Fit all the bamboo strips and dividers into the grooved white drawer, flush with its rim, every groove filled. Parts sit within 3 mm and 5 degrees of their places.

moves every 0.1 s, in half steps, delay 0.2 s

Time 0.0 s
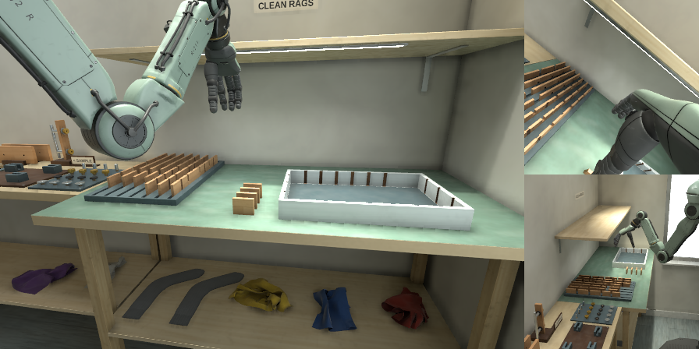C517 R471508445500600500511500599115t519487648i527625649m505626650r484626645e436516372

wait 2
Ri501500500m501500500r500488501
Ri502500500m502500500r500451492
Ri503500500m502500500r502430465
Rm502500500r503440438
Rr504472445
hold
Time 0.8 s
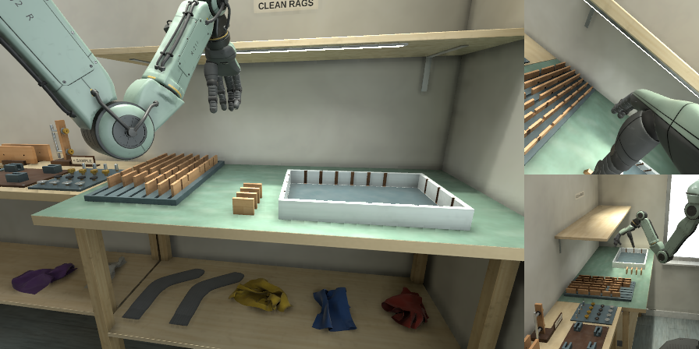C517 R471508445500600500511500599115t519487648i529625649m507626650r483576636e436516372

Rr500500491
Ri500499500
R490506500t500504501i500494501m500496500
R476514501t500507501i500491501m500493500
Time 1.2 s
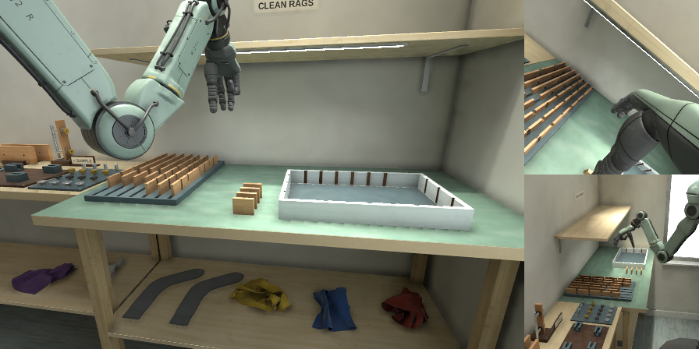C517 R471508445500600500511500599115t519487647i530625649m508626650r487548581e436516372

R454524502t500510501i500489500m500490500
R434534503t500510500i500489500m500489500
R418544503t500510500i500490500m500489500
R406552504t500510500i500490500m500489500
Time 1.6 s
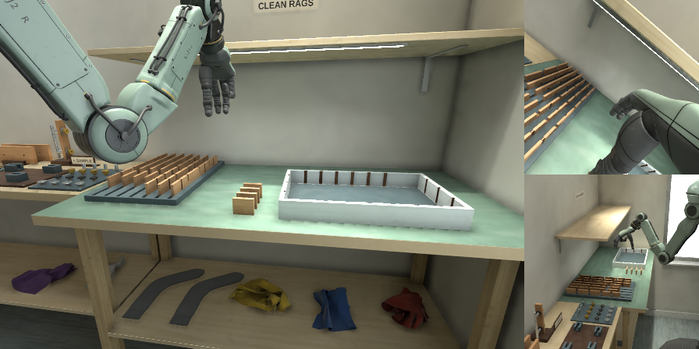C517 R466511446500600500511500599103t520494649i530615650m508619650r487548580e431518370

R400558504t500511500i500490500m500489500
R398558504t500511500i501489500m500489500
R402554504t500511500i501489500m500489500
R408550502t500510500i500489500m500489500
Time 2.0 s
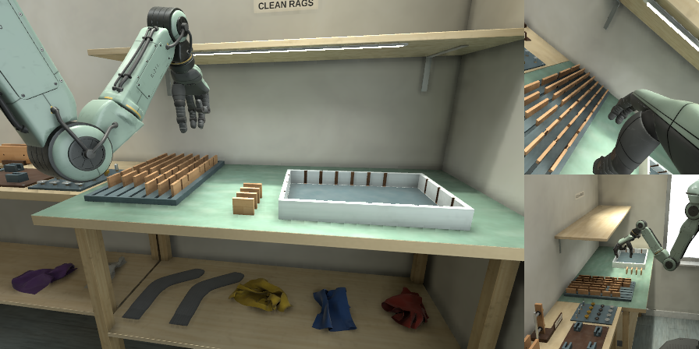C517 R445522447500600500511500599077t520507649i530602650m508605650r487548580e417524361

R420544503t500510500i500489500m500489500
R434538503t500509500i500489500m500489500
R450530502t500509500i500489500m500489500
R462522501t500510500m500489500
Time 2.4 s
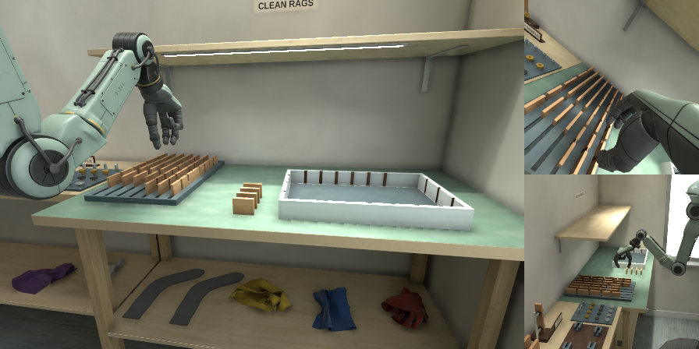C517 R425534448501600500511500599050t520520649i531588650m508590650r487548580e407527351

R478512501t500510500i500494500m500493500
Rt500511500i500495500m500495500
Rt500503499i500496499m500497499r500500499
R500498500t501513496i499491497m500491497r500500497
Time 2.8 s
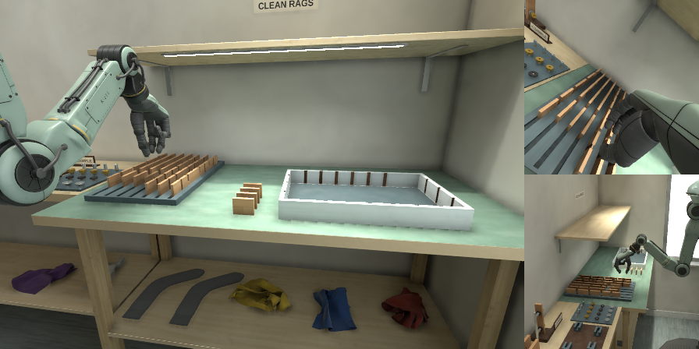C517 R416539448500600500511500599026t520532649i531577650m508577650r487548580e405528346

Rt500501500i500499500m500498500r500501500
Rt500503500i500499500m500499500r500501500 B505500500
R500500500t501510497i499496499m500497498r500501498 B517500500
Rt500499501i500503501m500502501r500500501 B530500500
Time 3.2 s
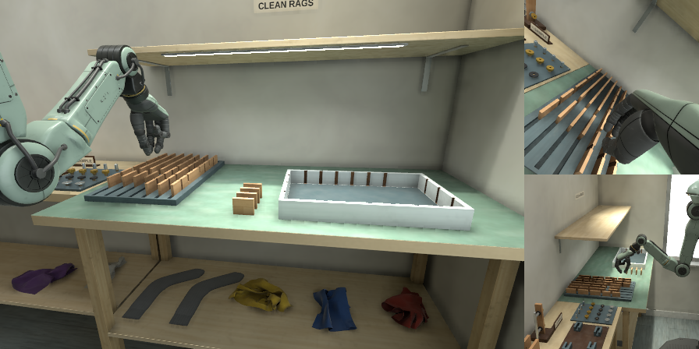C517 R416539448500600500511500599008t520542647i530569648m508571648r487548578e405528346

B539500500
B540500500
Rt499497501 B534500500
B520500500
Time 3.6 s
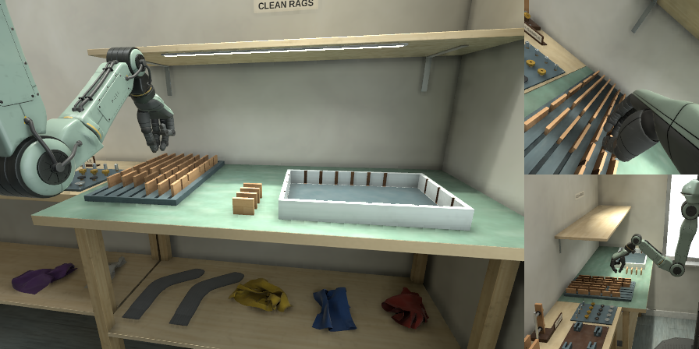C517 R417539460500600500511500599011t520542648i530572650m508573649r487549579e406528358

hold
B499500495
B499500488
B499500481
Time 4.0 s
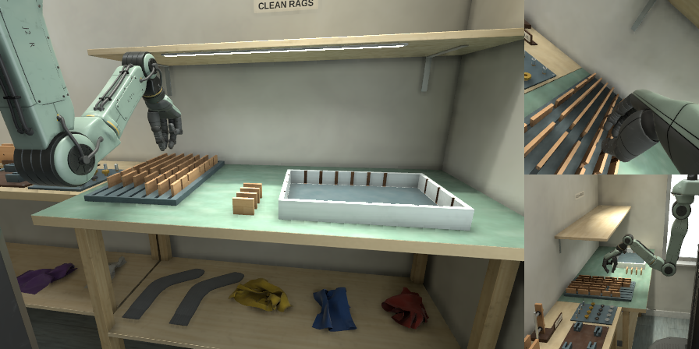C517 R418539470500600500511500599015t519539649i531574650m508574650r487549580e407528368

B499500475
R502502502 B499500468
B499500462
B499500458
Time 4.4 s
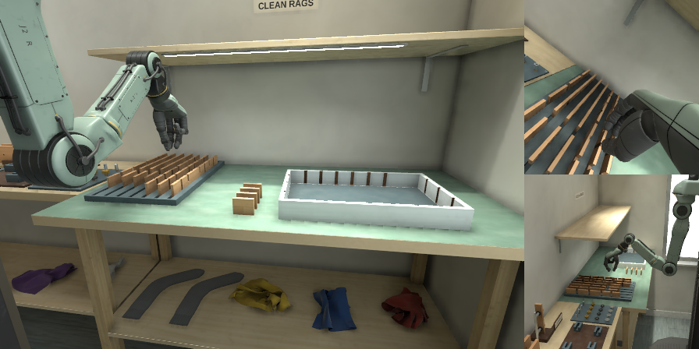C517 R425539468500600500517500599015t519539649i531574650m508574650r487549580e409528367

B499500453
R502500500 B499500449
B498500444
B498500441
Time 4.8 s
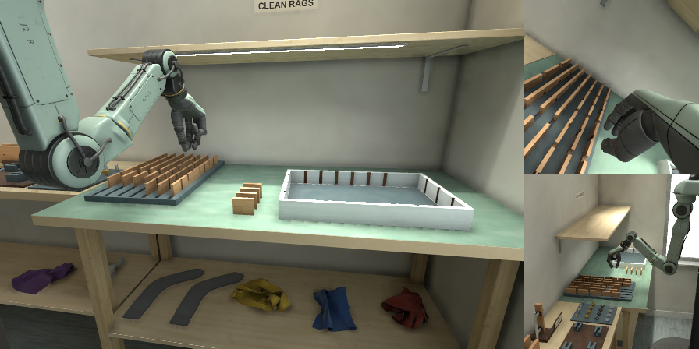C517 R442539464500600500529500596015t519539649i531574650m508574650r487549580e413528366

B498500438
R500500500500502500500 B498500436
B498500434
B498500434
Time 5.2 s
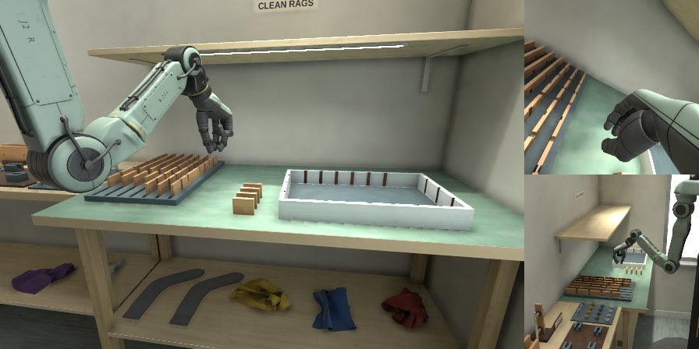C517 R465539453500600500546500589015t519539649i531574650m508574650r487549580e418528362

B498500433
B498500433
B498500434
B498500436
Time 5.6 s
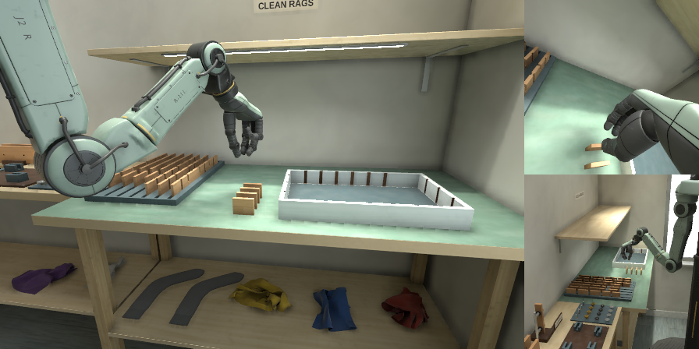C517 R488539437500600500564500577015t519539649i531574650m508574650r487549580e423528358

B498500438
B499500440
B499500444
B498500448
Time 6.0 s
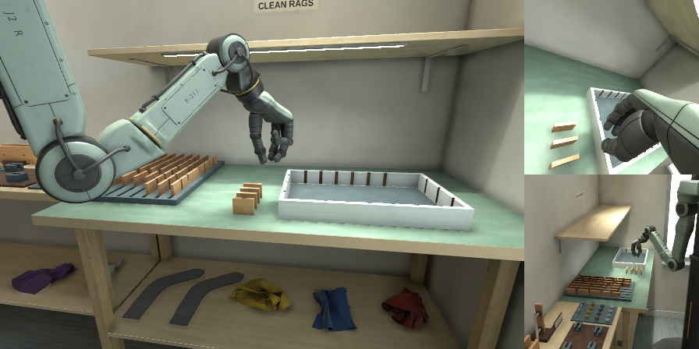C517 R506539417500600500578500562015t519539649i531574650m508574650r487549580e427528352

B498500452
B499500457
B499500463
R500500502 B499500469
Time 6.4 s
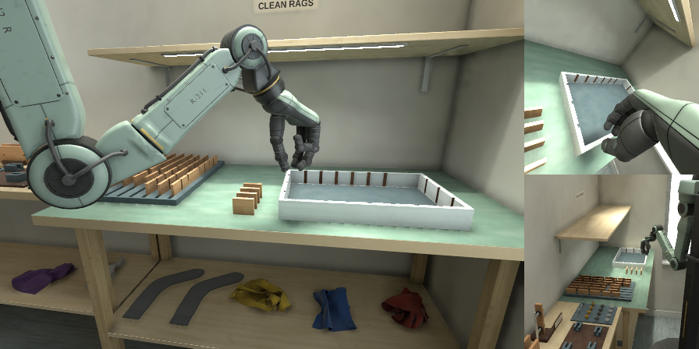C517 R518539398500600500587500549015t519539649i531574650m508574650r487549580e430528348

B499500475
B499500481
B500500487
R500500502500498500500 B500500493
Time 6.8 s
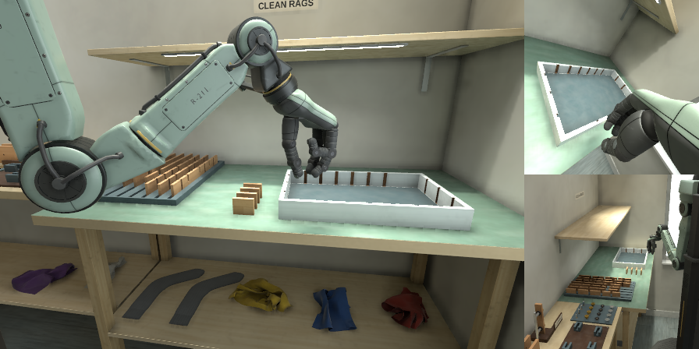C517 R524539386500600500592500540015t519539649i531574650m508574650r487549580e431528344

hold
hold
R498500500
hold
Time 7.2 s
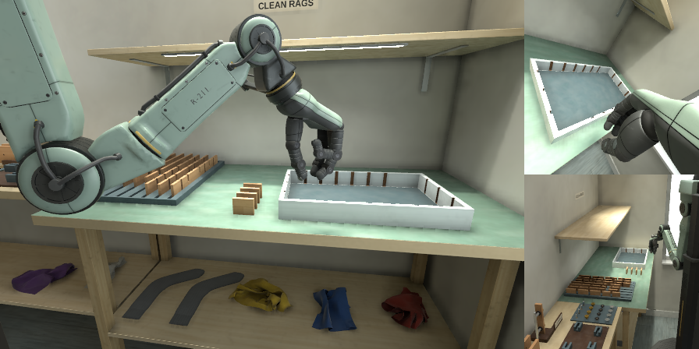C517 R525539383500600500592500538015t519539649i531574650m508574650r487549580e431528344

hold
R498500502
R489502514500502500500
R477504529500504500500
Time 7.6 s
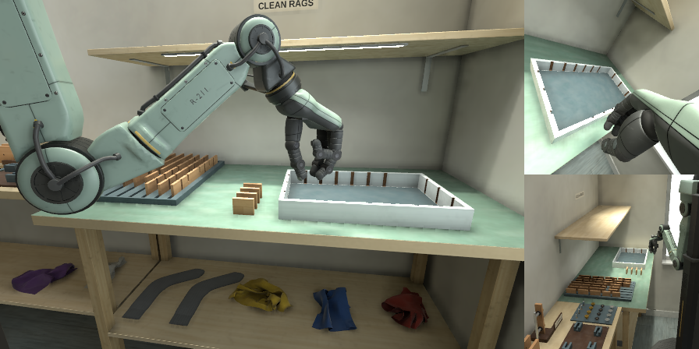C517 R525539383500600500592500538015t519539649i531574650m508574650r487549580e431528344

R460504547500508500500
R448506562500510500500
R439510574500510500500
R435510578500512500500
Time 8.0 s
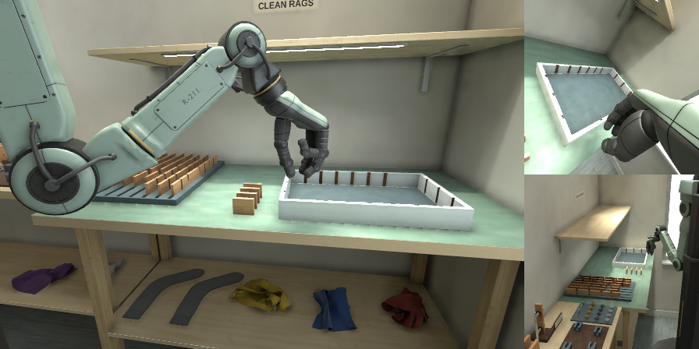C517 R518540391500600500594500534015t519539649i531574650m508574650r487549580e428528344

R435508578500512500500
R433510578500512500500
R433510580502512500500
R433510582502512502500
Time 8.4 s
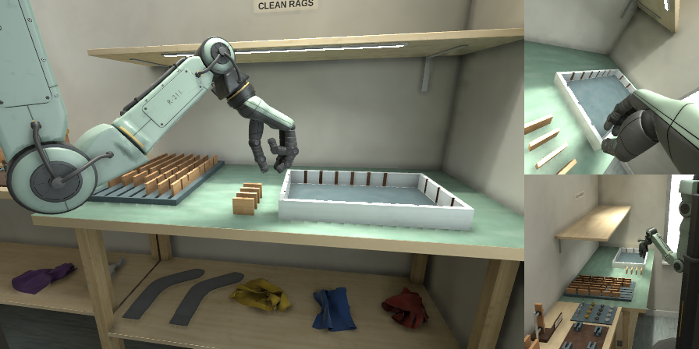C517 R504542409501600499597499525015t519539649i531574650m508574650r487549580e424529344

R433510584500512502500
R429510587500512502500
R427510589502514502500
R425512589502514502500
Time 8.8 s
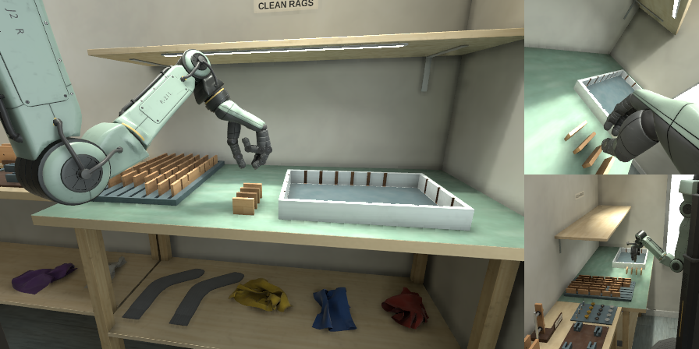C517 R489544427501600499599499515015t519539649i531574650m508574650r487549580e425528350

R425512589500512502500
R427510589500512502500
R426510591500514500500
R424510591500514500500
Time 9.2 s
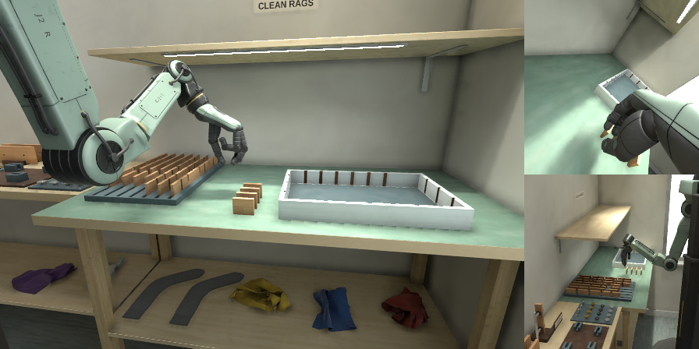C517 R472547447501600499600499504015t519539649i531574650m508574650r487549580e425526363

R425510587502514502500
R431508583502512502500
R439508576502510502500
R448510562500510502500
